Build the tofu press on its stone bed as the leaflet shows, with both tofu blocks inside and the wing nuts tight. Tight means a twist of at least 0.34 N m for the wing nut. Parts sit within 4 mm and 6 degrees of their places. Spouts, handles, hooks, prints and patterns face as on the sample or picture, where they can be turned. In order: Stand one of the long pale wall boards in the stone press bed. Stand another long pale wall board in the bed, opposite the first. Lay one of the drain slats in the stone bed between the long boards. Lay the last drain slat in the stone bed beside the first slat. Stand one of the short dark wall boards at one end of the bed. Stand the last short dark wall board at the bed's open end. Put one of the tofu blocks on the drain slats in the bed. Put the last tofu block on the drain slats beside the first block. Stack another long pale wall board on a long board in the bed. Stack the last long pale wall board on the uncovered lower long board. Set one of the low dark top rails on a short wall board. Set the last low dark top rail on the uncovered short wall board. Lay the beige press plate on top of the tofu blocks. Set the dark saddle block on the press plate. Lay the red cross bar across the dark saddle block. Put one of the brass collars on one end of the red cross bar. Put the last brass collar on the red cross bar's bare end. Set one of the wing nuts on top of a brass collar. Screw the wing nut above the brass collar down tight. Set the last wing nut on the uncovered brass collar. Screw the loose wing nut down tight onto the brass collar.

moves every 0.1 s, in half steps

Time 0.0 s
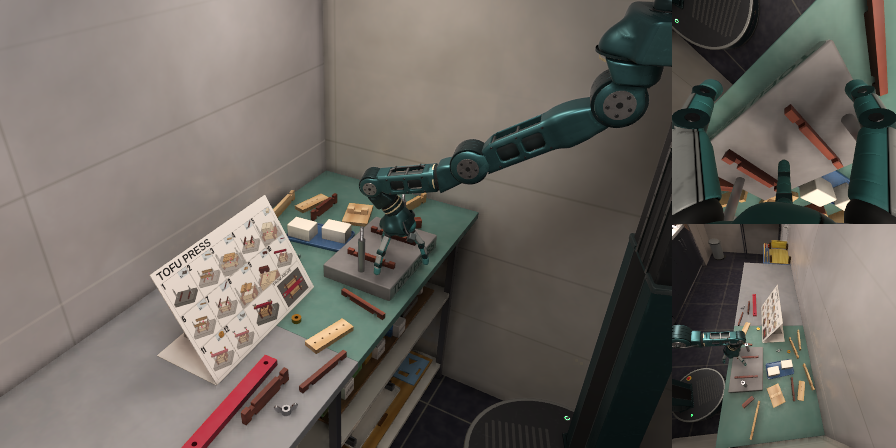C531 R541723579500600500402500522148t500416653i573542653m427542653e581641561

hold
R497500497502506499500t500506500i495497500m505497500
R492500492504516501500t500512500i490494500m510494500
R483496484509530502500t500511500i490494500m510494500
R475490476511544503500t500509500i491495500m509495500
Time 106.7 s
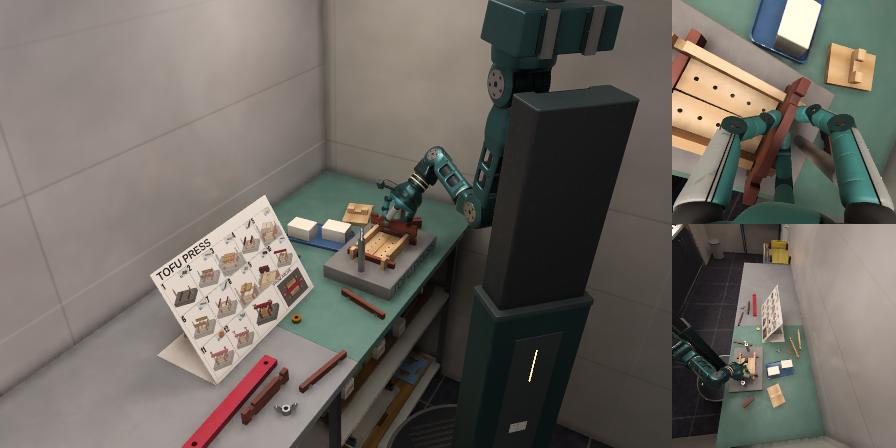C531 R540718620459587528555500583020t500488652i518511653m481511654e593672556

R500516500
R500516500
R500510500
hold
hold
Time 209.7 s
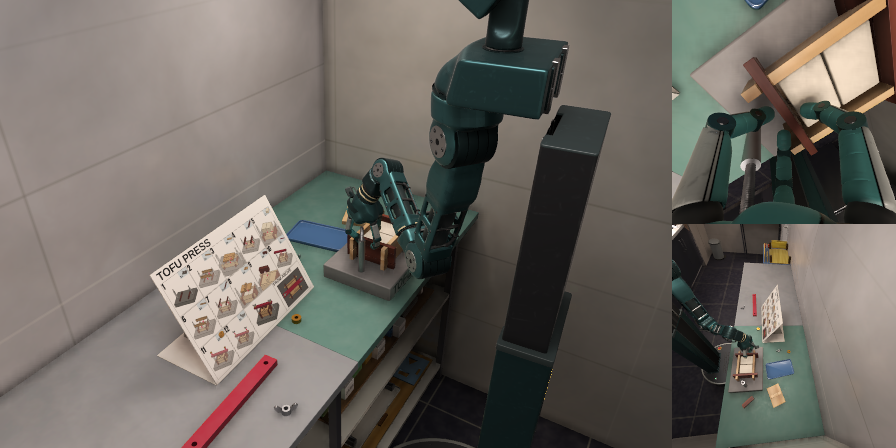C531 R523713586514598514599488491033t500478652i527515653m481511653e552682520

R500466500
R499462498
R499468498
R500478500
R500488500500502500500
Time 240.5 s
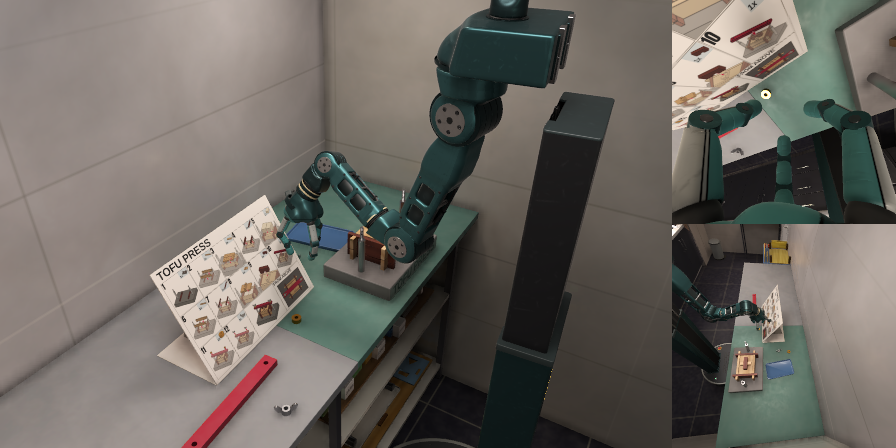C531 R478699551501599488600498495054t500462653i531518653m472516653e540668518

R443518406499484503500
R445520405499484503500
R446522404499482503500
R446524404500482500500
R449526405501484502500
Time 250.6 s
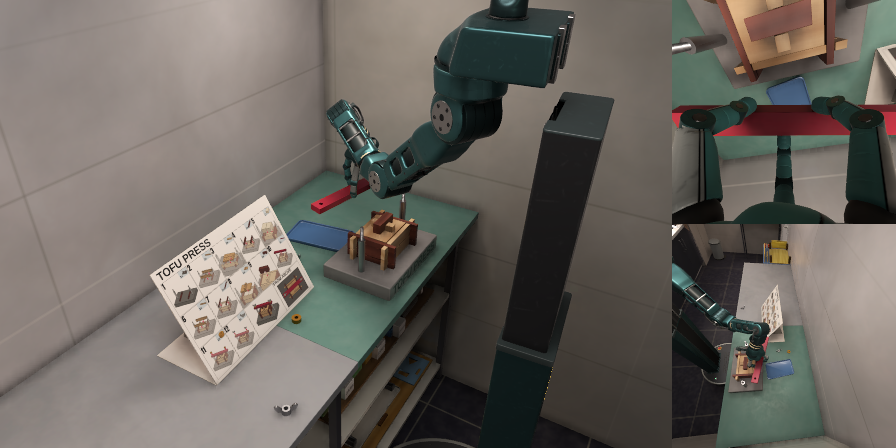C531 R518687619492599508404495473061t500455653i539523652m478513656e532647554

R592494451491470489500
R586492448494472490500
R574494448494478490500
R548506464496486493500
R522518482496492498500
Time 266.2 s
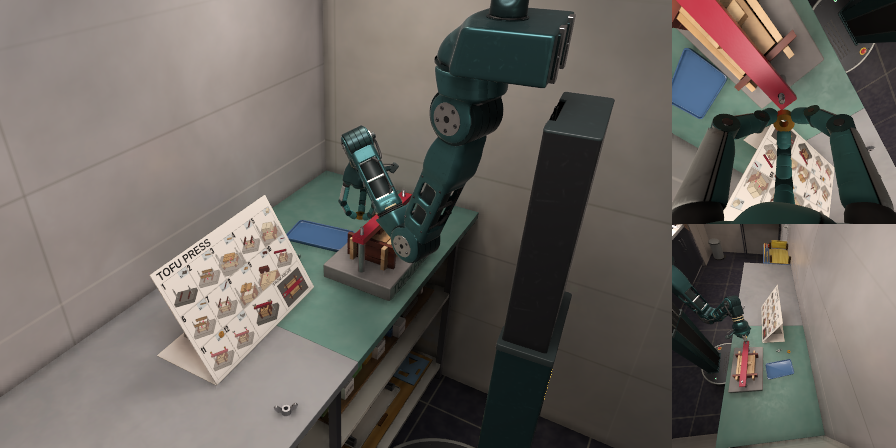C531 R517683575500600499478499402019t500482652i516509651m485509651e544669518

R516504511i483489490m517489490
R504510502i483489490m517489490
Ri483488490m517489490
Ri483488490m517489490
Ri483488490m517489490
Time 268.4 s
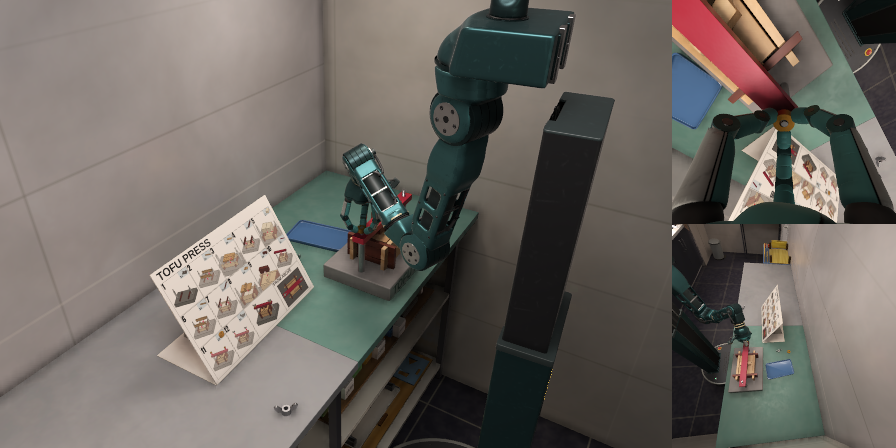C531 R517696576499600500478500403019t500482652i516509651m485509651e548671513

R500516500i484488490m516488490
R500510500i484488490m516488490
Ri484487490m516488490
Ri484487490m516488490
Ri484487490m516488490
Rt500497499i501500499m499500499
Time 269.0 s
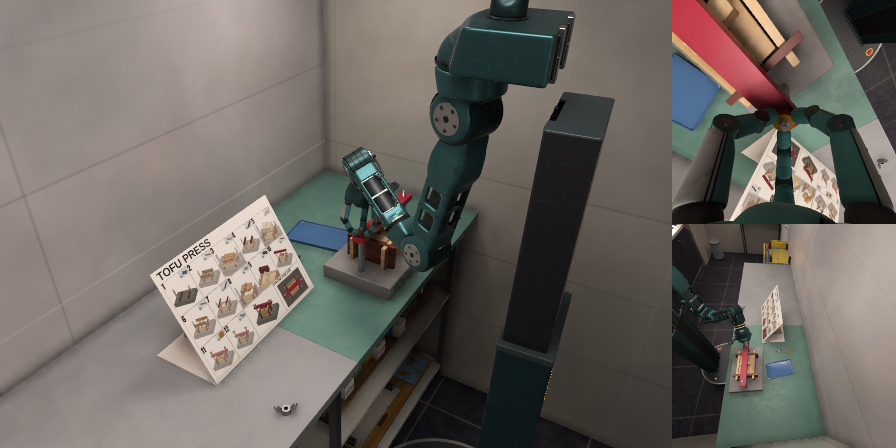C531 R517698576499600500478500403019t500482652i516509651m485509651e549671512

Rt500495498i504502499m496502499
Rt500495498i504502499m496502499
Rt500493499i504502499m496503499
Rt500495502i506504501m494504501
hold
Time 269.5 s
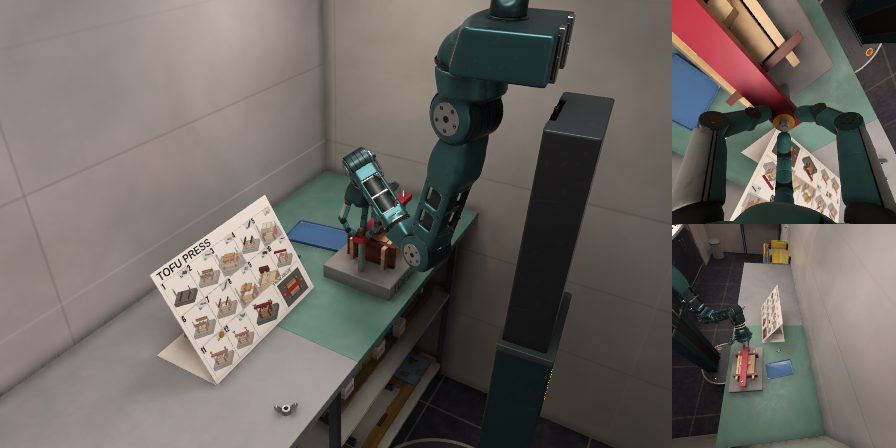C531 R517698576499600500478500403036t500473651i523513651m478513651e549671512

Ri503501502m497502502
hold
Rt500500501m500500501
hold
Rm501500500
Rt500499500
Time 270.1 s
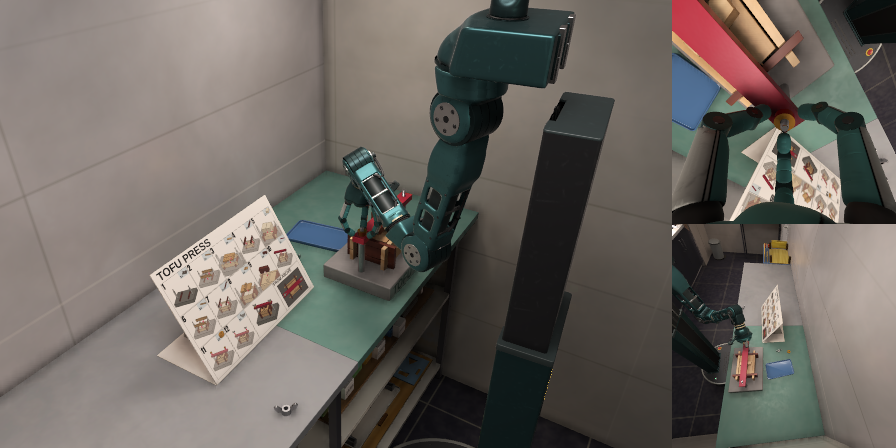C531 R517698576499600500478500403038t500473653i524514652m476514652e549671512

hold
Rt500498500
R500498500m499500500
R500484500
R498468501
R492454507500496500500
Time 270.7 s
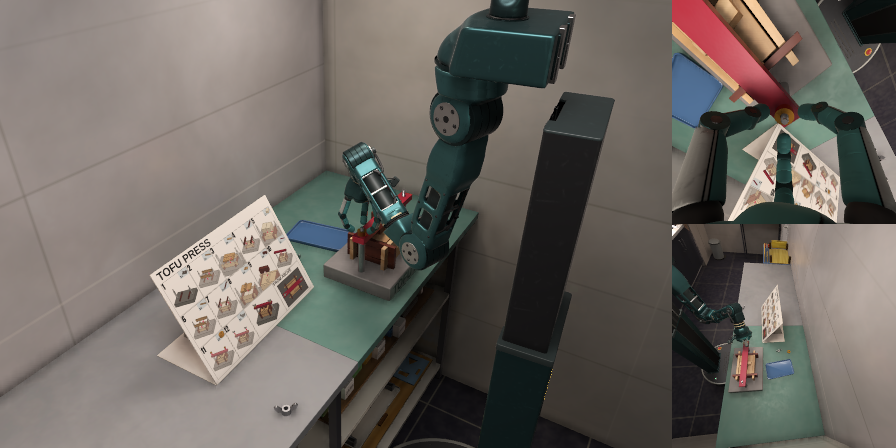C531 R517694576499600500478500403039t500472652i524514652m476514652e548670514

R481448514500492500500
R456450531500484500500
R433458548502476499500
R419464556502472499500
R415468556499474498500
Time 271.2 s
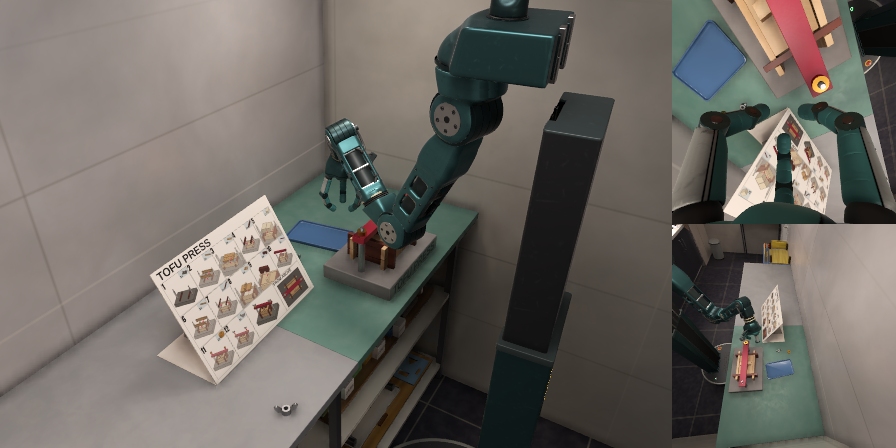C531 R501682587500600501497501400040t500472652i524514652m476514652e537665526

R415468556497476499500
R417470555498478501500
R416474554498480501500
R414476555498482501500
R413476557498482501500
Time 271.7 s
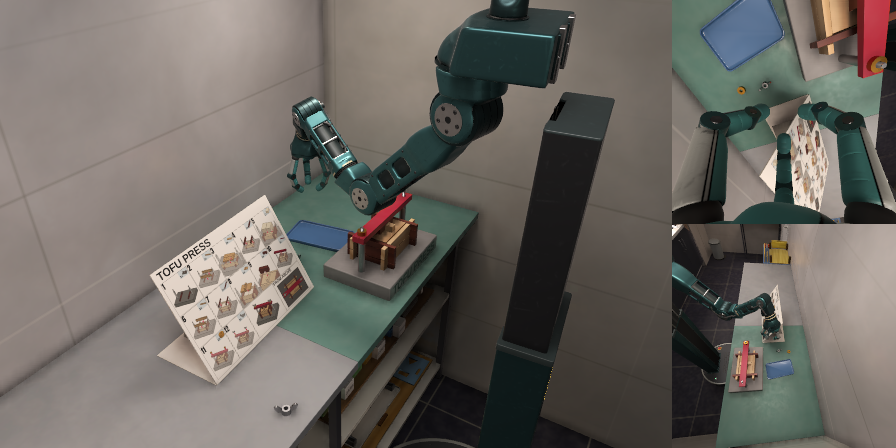C531 R479675601501600498516497401040t500472652i524514652m476514652e521651541

R413476557500480500500
R416478558500476500500
R415478556501474502500
R419476551502474503500
R426478545505474504500
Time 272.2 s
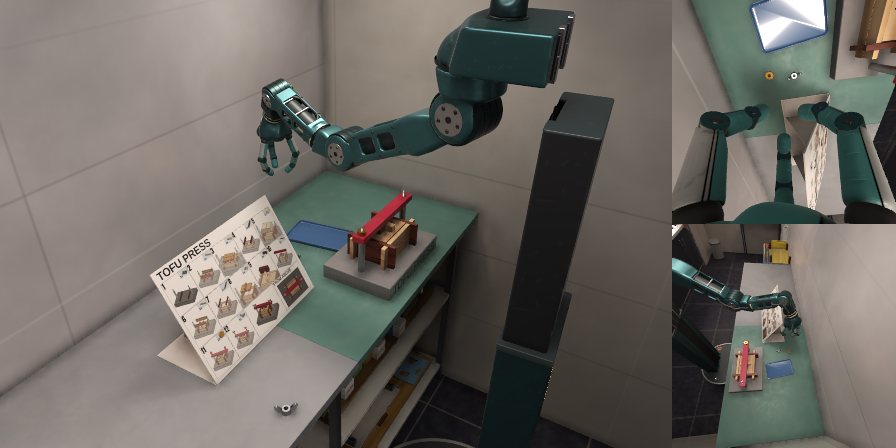C531 R456668616502600498537497407040t500472652i524514652m476514652e507628554

R447484532506478506500
R466490521503486505500
R485496509502494503500
R496498505
hold
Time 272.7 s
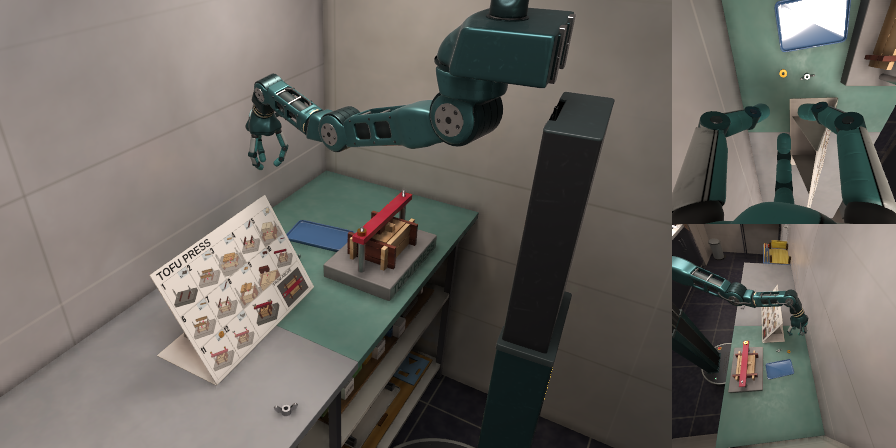C531 R450667620500600500546500411040t500472652i524514652m476514652e503617557

hold
hold
R500506500
R500514500e500516500
R502524499e500528500
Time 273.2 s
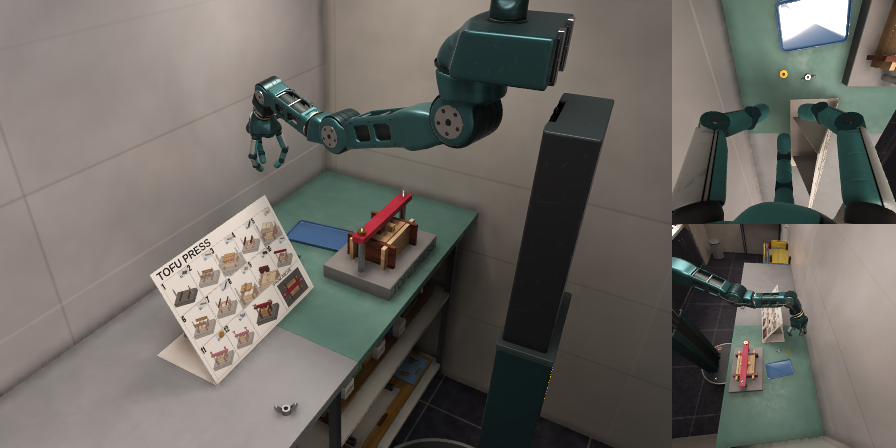C531 R450669620500600500546500411040t500472652i524514652m476514652e504619557

R500532500e500536500
R500538500e500540500
R500548500e500546500
R500554500e502548499
R500554500e500548500
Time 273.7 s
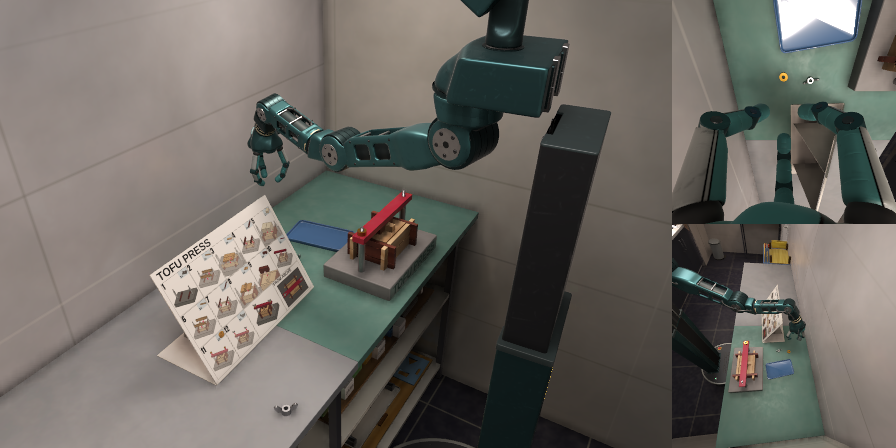C531 R450681620500600500546500411040t500472652i524514652m476514652e504630557

R500548500e500546500
R500544500e500546500
R500546500e500546500
R500546500e500546500
R500546500e500546500
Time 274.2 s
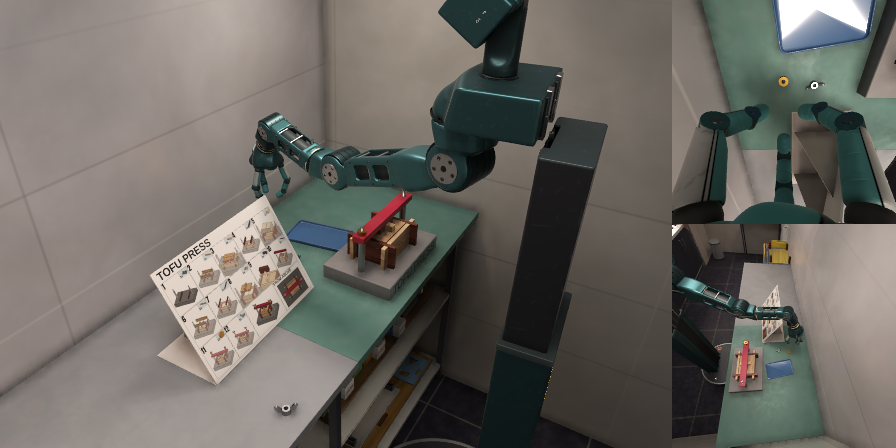C531 R450694620500600500546500411040t500472652i524514652m476514652e504642557

R500544500e500546500
R500544500e500546500
R500544500e500546500
R499546498e500546500
R499544498e500546500
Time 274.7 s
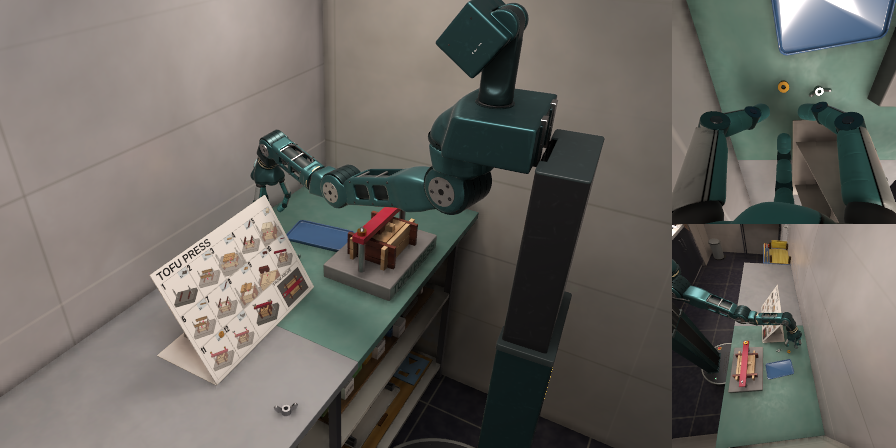C531 R450706620500600500546500411040t500472652i524514652m476514652e504655557

R500544500e500546500
R500546500e500546500
R500546500e500546500
R500546500e500546500
R500546500e500546500
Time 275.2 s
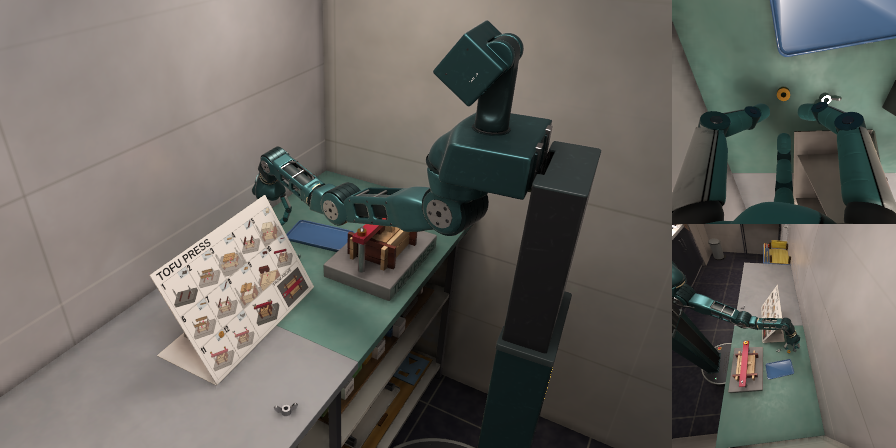C531 R450718620500600500546500411040t500472652i524514652m476514652e504667557

R500546500e500546500
R500544500e500546500
R500538500e500546500
R500530500e500540500
R500522500e500528500
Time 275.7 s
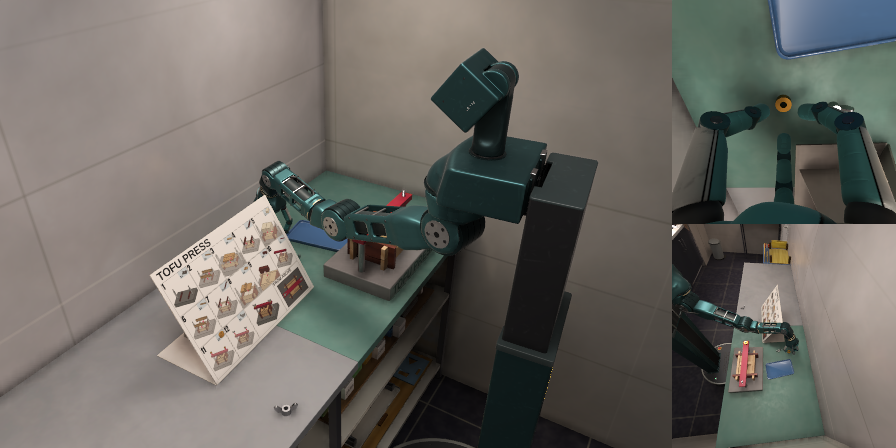C531 R450728620500600500546500411040t500472652i524514652m476514652e504679557

R500512500
hold
hold
hold
hold
hold
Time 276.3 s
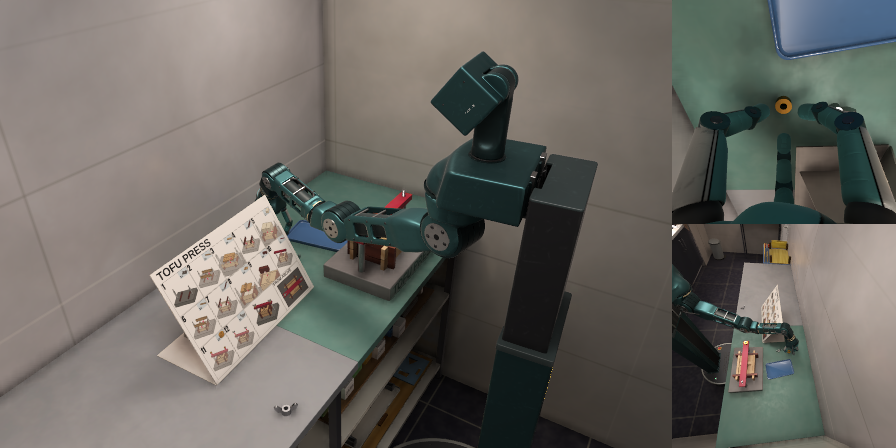C531 R450729620500600500546500411040t500472652i524514652m476514652e504680557

R500516500t500502499i498499499m502499499
R500532500t500506498i493496497m507496497
R500542500t500502499i498499499m502499499
R500544500t500505499i493496498m507496498
R500536500t500498501i503502502m497502502
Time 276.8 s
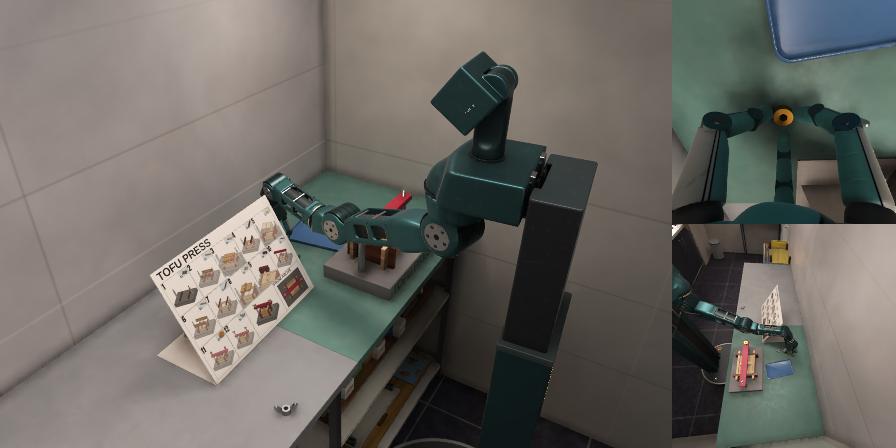C531 R450738620500600500546500411027t500477651i518511650m482511650e504681557

R500526500t500501500i498499500m502499500
R500512500t500497501i504502502m496502502
R500504500
Rt500498501
Ri503502501m497501501
Rt500502501i499499501m501499501
Rt500504500i496498500m504498500
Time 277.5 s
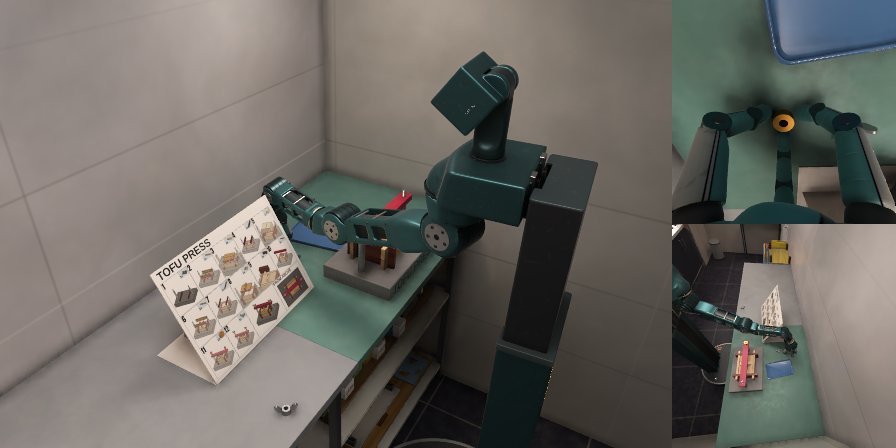C531 R450740620500600500546500411034t500474652i521512652m479512652e504681557

Rt500505500
R500504500t500505500i495497500m505497500
Rt500505500i496498500m504498500
Rt500505500i496498500m504498500
Rt500503498i497498498m504498498
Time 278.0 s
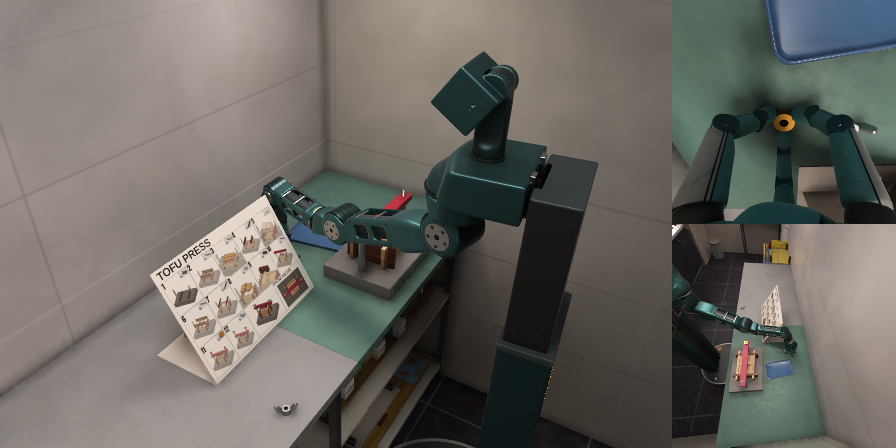C531 R450740620500600500546500411022t500481653i516510653m483510653e504681557

Rt500508496i489494494m511493494
Rt500514493i482490489m518489489
Rt500516492i480489488m520489488
hold
Ri481489489
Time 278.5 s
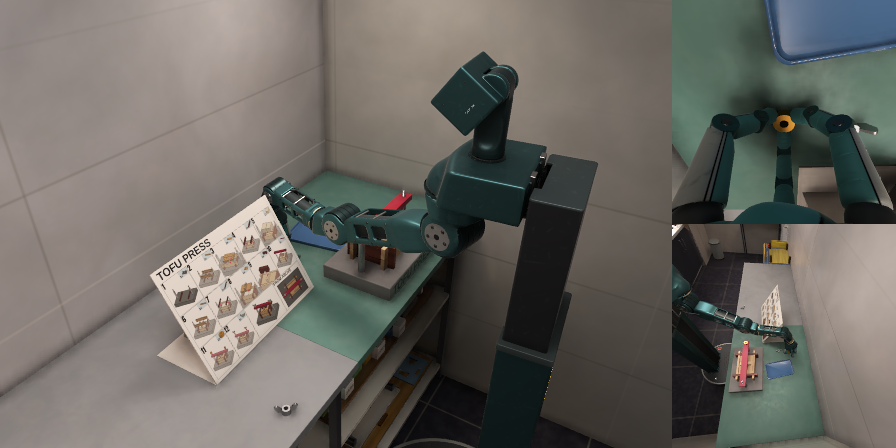C531 R450740620500600500546500411019t500482652i515509652m484509652e504682557

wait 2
R500498500
R500486500e502490499
R500470500e502476499
R500454500e502464499
R500450500e500460500
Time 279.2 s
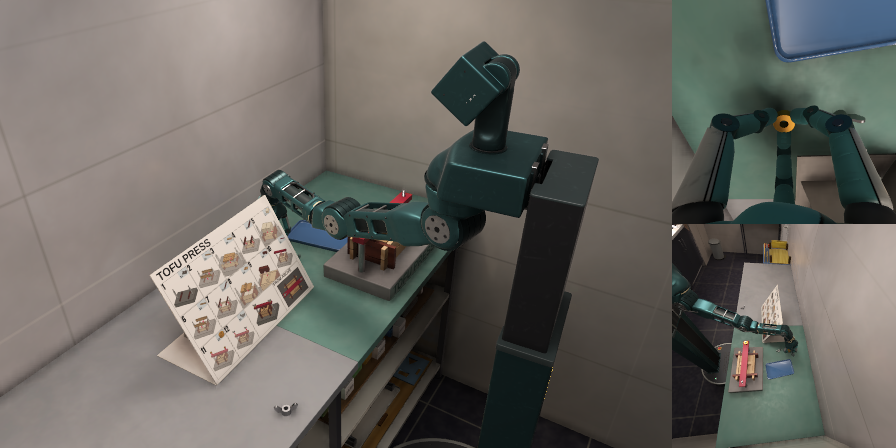C531 R450733620500600500546500411019t500482652i515509651m484509652e504677556

R500456500e500462500
R500462500e500464500
R500466500e502464499
R500466500e500464500
R500466500e500464500
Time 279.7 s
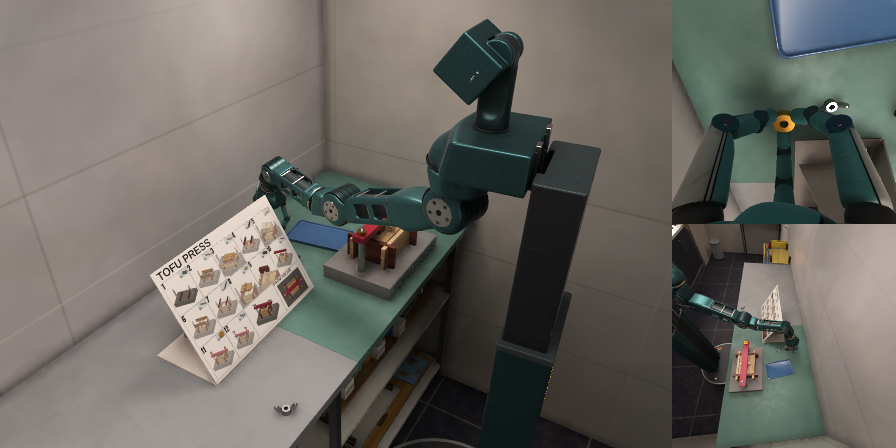C531 R450723620500600500546500411019t500482652i515509651m484509652e504667557

R500464500e500466500
R500466500e502466499
R499468498e502466499
R499478498e502464499
R500490500e502476499
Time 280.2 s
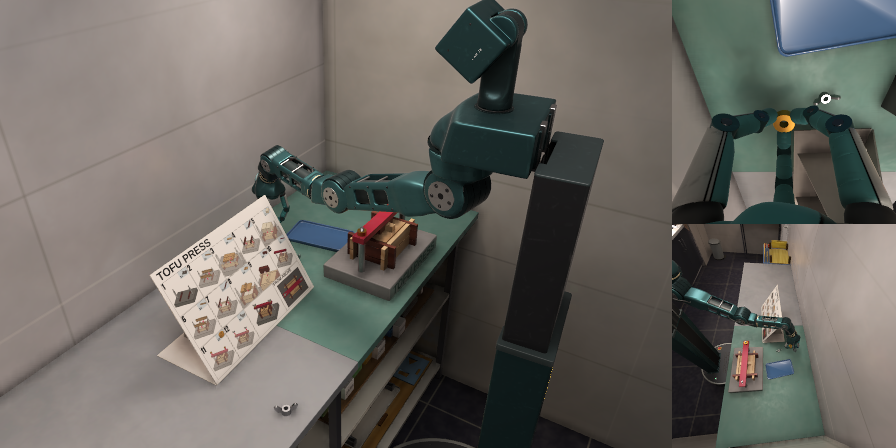C531 R450716620500600500546500411019t500482652i515509651m484509652e504658556

hold
hold
hold
hold
R511484503500504500500
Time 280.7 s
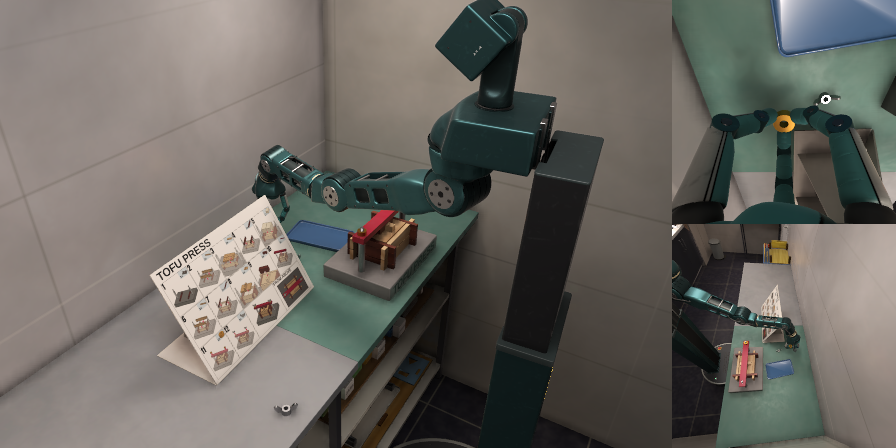C531 R450716620500600500545500411019t500482652i515509651m484509652e504657556

R526472508500508500500
R554464516499516498500
R580462520496524498500
R597462521496528498500
R601464516497528499500
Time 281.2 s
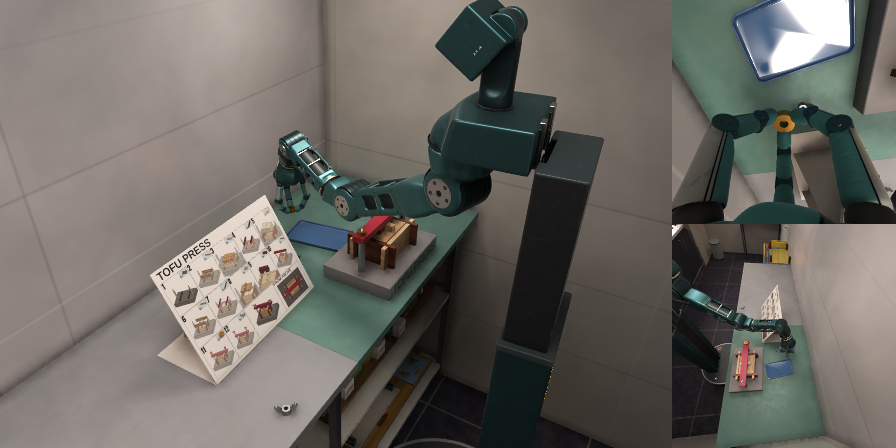C531 R469706624501600498528498404019t500482652i515509651m484509652e511665558

R603466512499528498500
R604466509499526498500
R605466507499522498500
R606468508499520498500
R606468508501520497500t500514493i481490489m520489488
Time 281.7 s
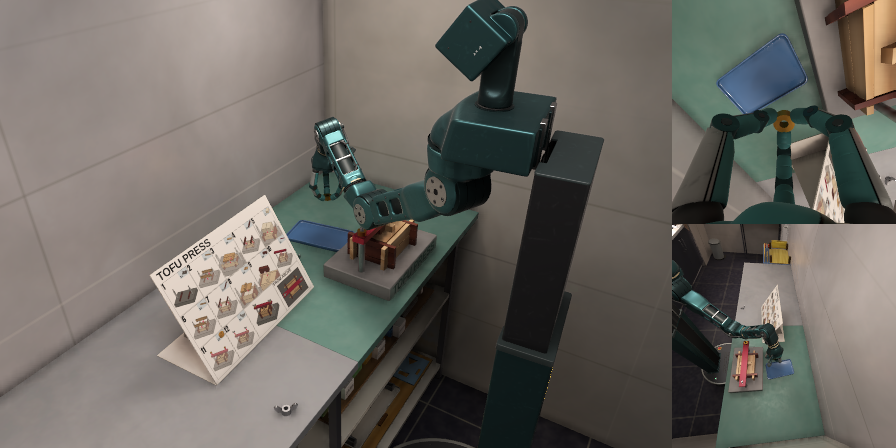C531 R496697627500600498506498400019t500482652i515509651m484509652e524673560

R606468508502520499500i481490489m520489488
R605468507502520499500i481490489m520489488
R604468510501520497500i481490489m520489488
R602468511501522497500i481490489m520489488
R604468510502522499500i481491489m520489488
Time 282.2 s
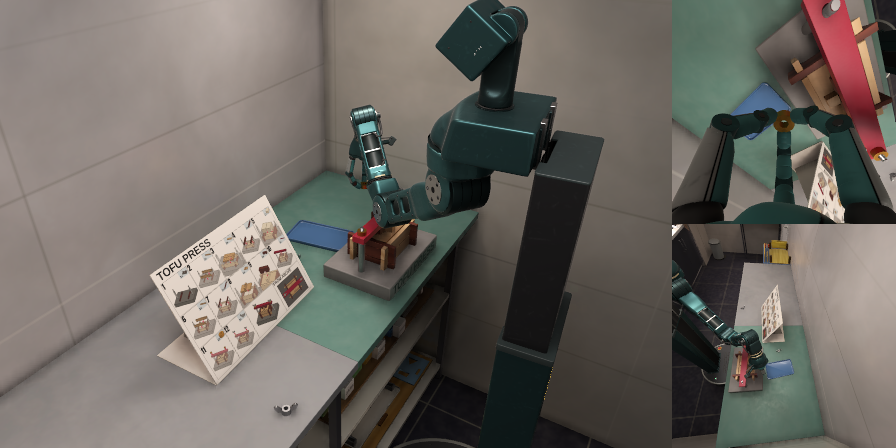C531 R524689629501600500487500401019t500482652i515509651m484509652e536675564

R606468508502524499500i481491489m520489488
R603470508500526500500i481491489m520489488
R599472505500528500500i481491489m520489488
R590478502500526500500i481491489m520489488
R559494501500518500500i481491489m520489488
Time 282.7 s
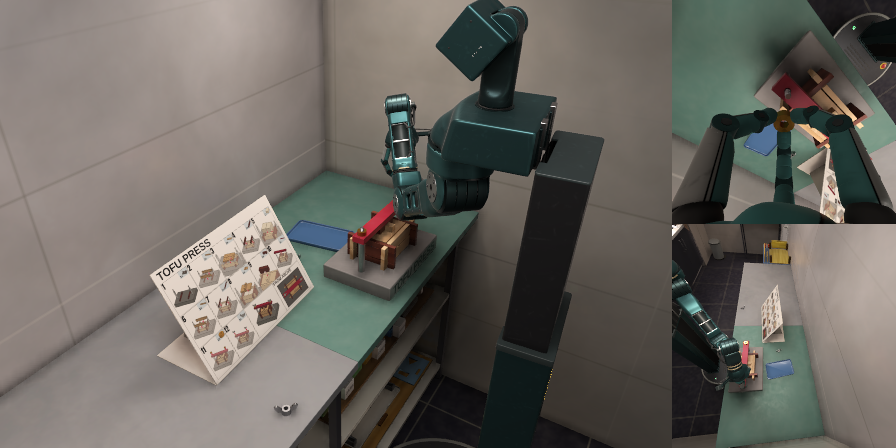C531 R550682630500600501464501407019t500482652i515509651m484509652e549673569

R528508500500510500500i481491489m520489488
R506510499i481491489m520489488
R500504500i480491489m520489488
Ri480491489m520489488
Ri480491489m520489488
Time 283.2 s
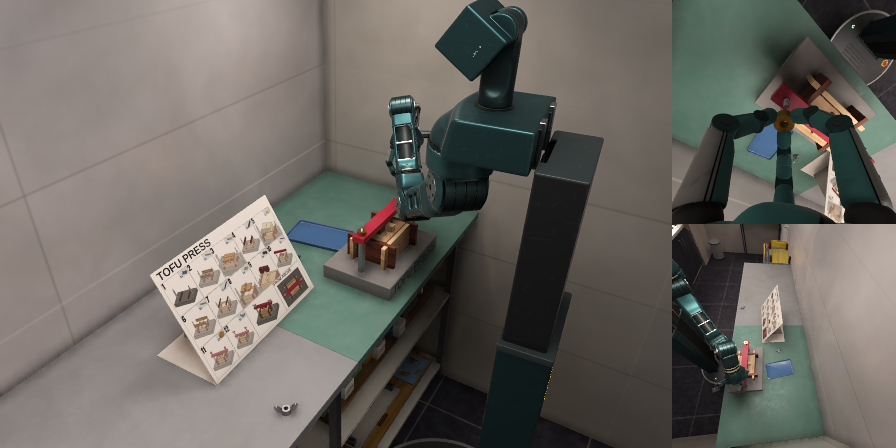C531 R552684630500600501462501408019t500482652i515509651m484509652e551674569

R499502498i480491489m520489488
R499514498i480491489m520489488
R500528496498500501500i480491489m520489488
R500534496i480491489m520489488
R501532497i480491489m520489488
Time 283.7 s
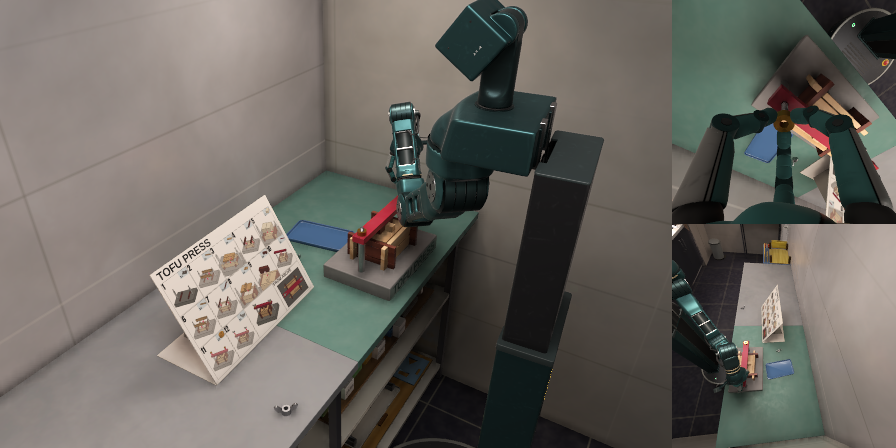C531 R552690630500600500462500408019t500482652i515509651m484509652e551677567

R502526499i480491489m520489488
R500518500i480491489m520489488
R499516498i480491489m520489488
R499512498i480491489m520489488
R500506500i480491489m520489488
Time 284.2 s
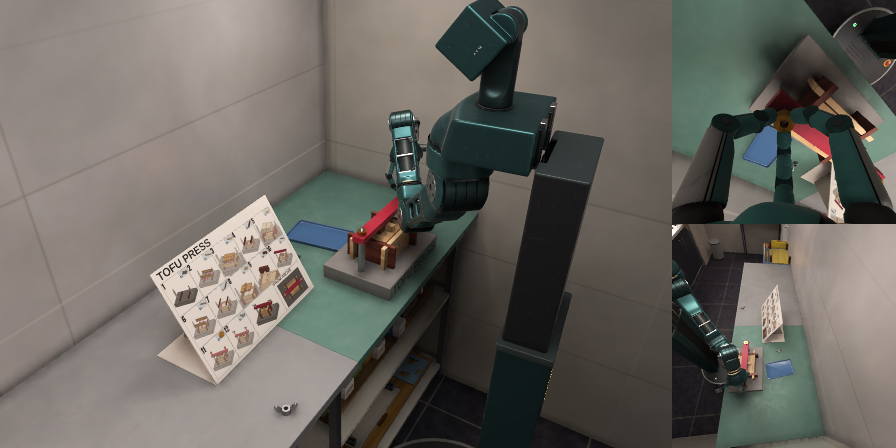C531 R552694629500600500462500408019t500482652i515509651m484509652e551680564

Ri480491489m520489488
Ri480491489m520489488
Ri480491489m520489488
R500502500i480491489m520489488
R500508500i480491489m520489488
R500514500i480491489m520489488
R500518500i480491489m520489488
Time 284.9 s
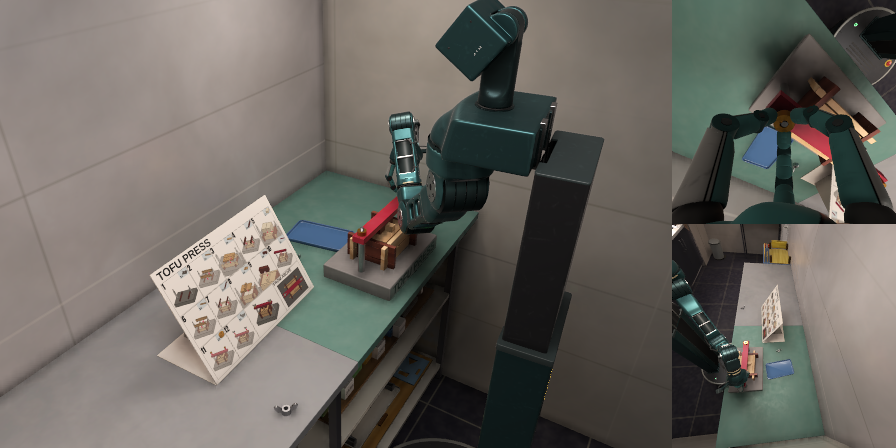C531 R552696630500600500462500408019t500482652i515509651m484509652e551681564

R500516500i480491489m520489488
R500510500i480491489m521489488
Ri480491489m521489488
Ri480491489m521489488
Ri480491489m521489488
Rt500496499i499500498m502499498
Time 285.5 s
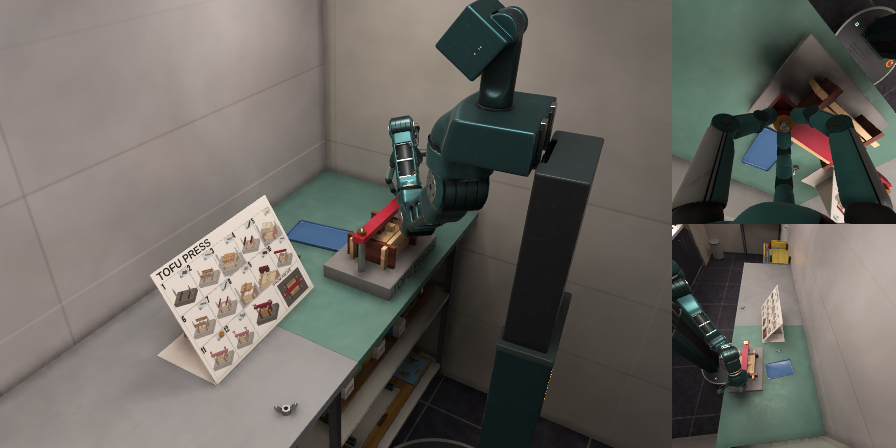C531 R552698630500600500462500408019t500482652i515509651m484509652e551682563

Rt500495498i504502499m496502499
Rt500494498i504502499
Rt500492500i504503499m496503499
Rt500496501i506504500m494503500
Rt500498502i505503501m495503501
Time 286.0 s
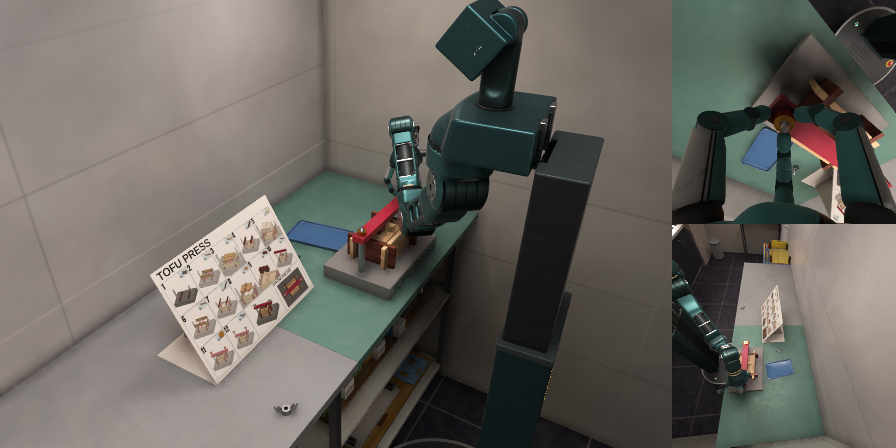C531 R552698630500600500462500408034t500473650i521512650m479512650e551682563

Rt500500502i503502502m497502502
hold
hold
Rm499500501
Rm499501502
hold
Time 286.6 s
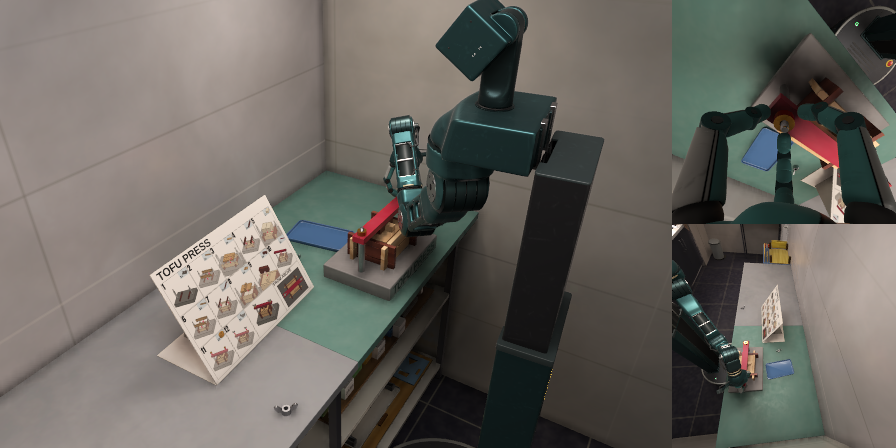C531 R552698630500600500462500408038t500473652i524514652m477513652e551682563

hold
R499486498t500499500m499501499
R497468499500502500500
R492456502499510503500
R484460505499520505500
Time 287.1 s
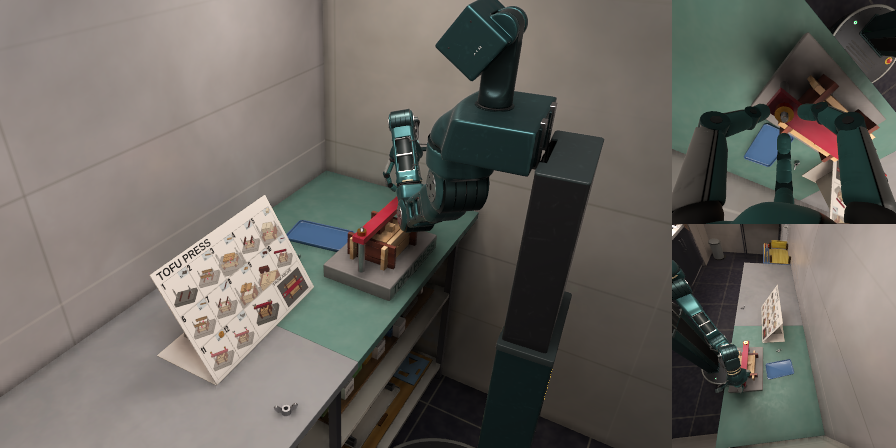C531 R551693630499600500459499409039t500472652i524514652m476514652e551679565

R471476513497536511500
R458498519498550515500
R449512524498556515500
R446518526498558515500
R444522527499560514500
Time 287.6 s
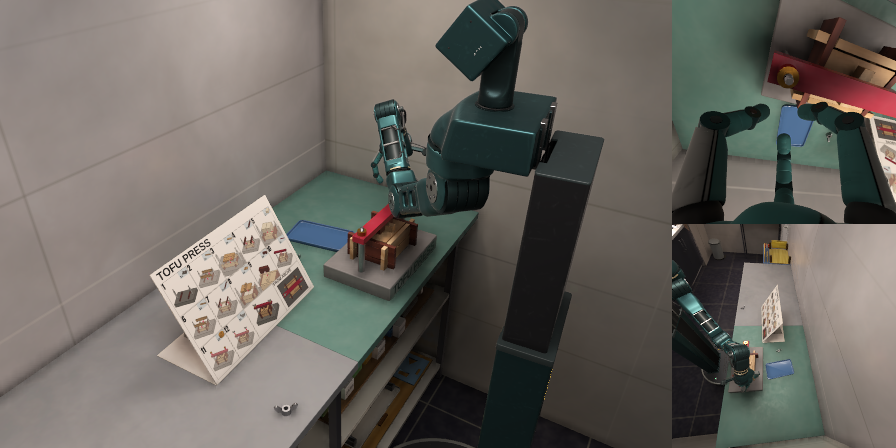C531 R540692635486599501425490435039t500472652i524514652m476514652e545671570

R442526528498560513500
R441530526500560512500
R440532525502560511500
R440536520501560509500
R439538516499560510500
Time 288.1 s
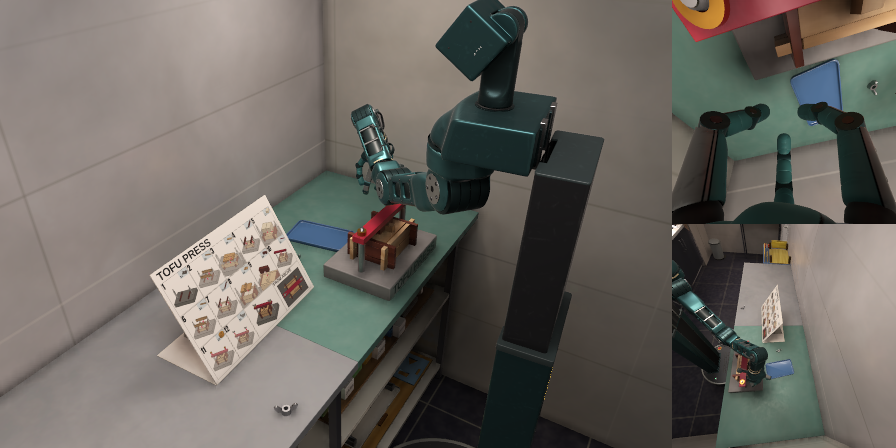C531 R524700642479597510403481483039t500472652i524514652m476514652e537663573

R439540507499560510500
R439540500499562510500
R441538491499562510500
R444536485497560511500
R446534481495560510500
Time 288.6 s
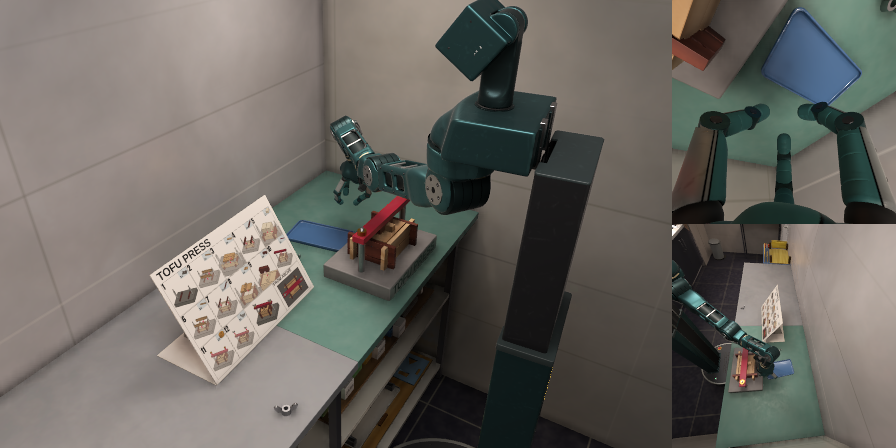C531 R508711641479596520411472537039t500472652i524514652m476514652e529654574

R448530476495560510500
R451526473495560510500
R452526471493560511500
R456520473493560511500
R460520473495560510500
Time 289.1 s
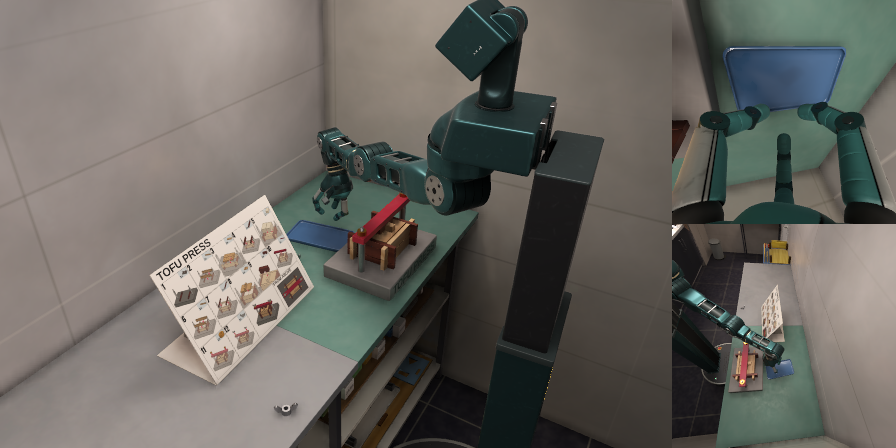C531 R495718634483595526447469579039t500472652i524514652m476514652e523647574

R459516475494560509500
R462516476494560509500
R464512480494560509500
R467518476492560507500
R466512479491560505500
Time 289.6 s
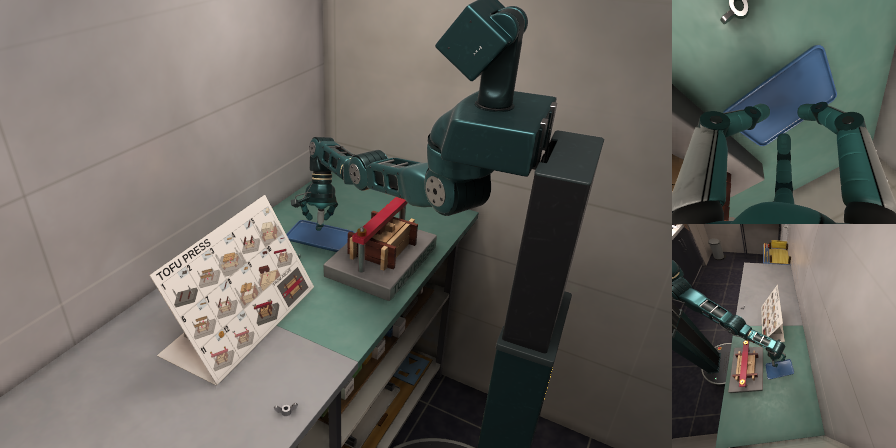C531 R485722628491596528499472596039t500472652i524514652m476514652e521652571

R469512479491560505500
R469508479490560506500
R469510476490560506500
R471508475490560506500
R473510472489558505500
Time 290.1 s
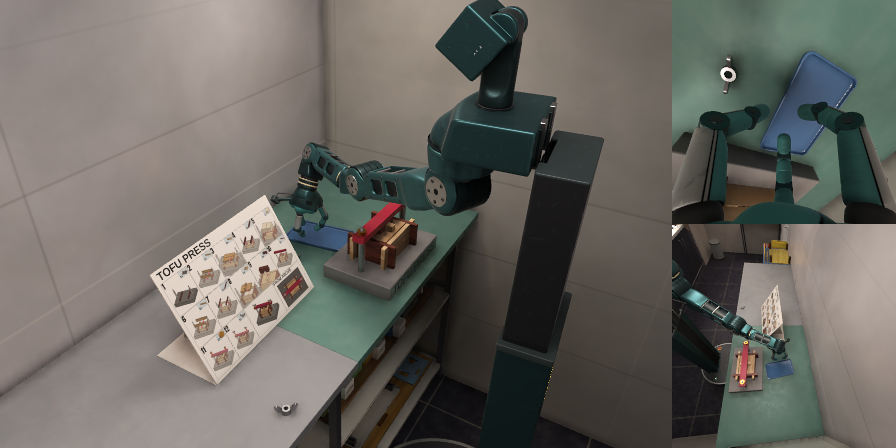C531 R477725621500598521552482584039t500472652i524514652m476514652e519658567

R471508468487558506500
R472506465487560506500
R475506463487560506500
R474504462485558507500
R476502461485554509500
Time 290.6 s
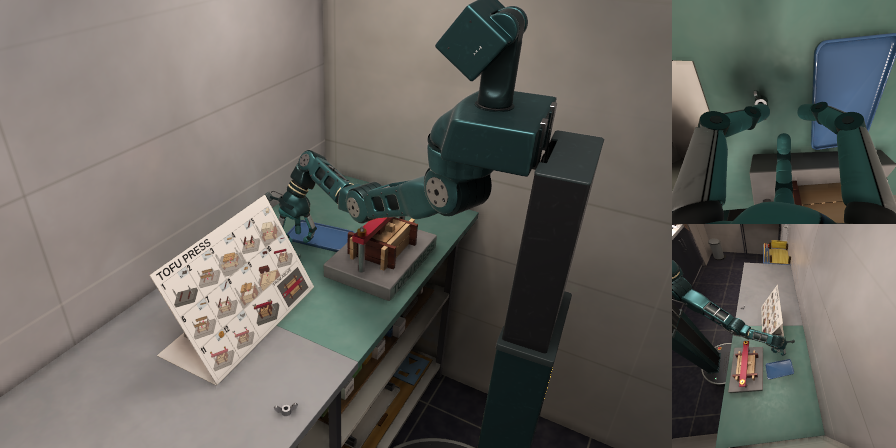C531 R469726612503600507588493546039t500472652i524514652m476514652e519670560

R480504463486550508500
R488512472491534505500
R494520487497516502500
R498516497
hold
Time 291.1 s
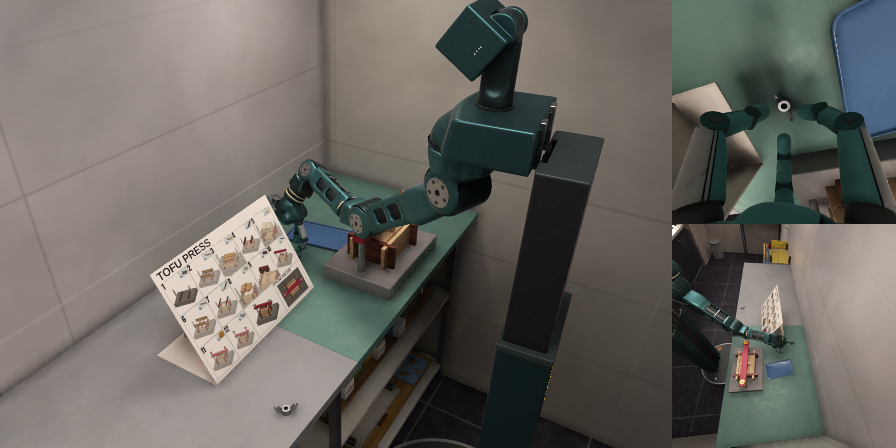C531 R466729606500600500598500522039t500472652i524514652m476514652e521677555

hold
hold
R501514502
R499530503500498500500t500506498i492496497m507496497
R499540503t500502500i499499500m501500500
